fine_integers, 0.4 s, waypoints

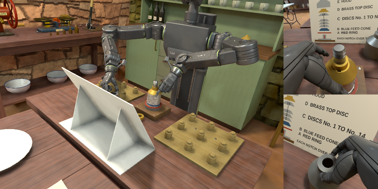R 596 -151 863, 5 53 -85, 100 -9 0, 23, tips 12 14 104, 12 62 105, 5 36 58, -8 34 53, -17 33 48. L 454 25 887, 18 -50 -85, -94 -34 0, 58, tips 13 9 104, 12 -88 104, 5 -37 58, -8 -34 51, -18 -34 46. Base. Camera 1342 441 1346, -78 -45 -45, -53 84 8
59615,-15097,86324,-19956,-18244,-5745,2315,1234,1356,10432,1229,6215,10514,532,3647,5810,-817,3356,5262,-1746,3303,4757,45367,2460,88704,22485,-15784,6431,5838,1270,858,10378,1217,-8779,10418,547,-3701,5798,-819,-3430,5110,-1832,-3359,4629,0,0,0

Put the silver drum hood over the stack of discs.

58248,-13479,92753,-19087,-18994,-5482,829,1399,3518,9938,1473,4110,9997,534,3646,5366,-812,3348,4933,-1769,3307,4438,45299,9622,91028,20498,-17798,5833,5859,1290,926,10355,1223,-8771,10435,548,-3671,6177,-814,-3418,5410,-1732,-3259,4929,2,-1,-1
